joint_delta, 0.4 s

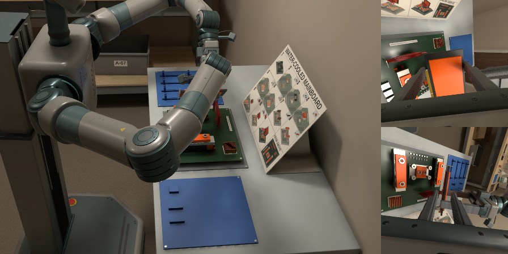R joints 109 45 -91 114 -51 56 -122, 509 -38 1094, -7 70 -71, -8 70 71, 34. L joints 103 46 -92 118 112 -48 75, 540 32 1034, 7 -70 -71, 8 -71 70, 99. Torso joints 617. Base. Camera 444 -1229 1863, 2 79 -61, 100 0 4

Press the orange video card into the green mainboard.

R497496498502494494504500 L498501502499504501498487 B500500500
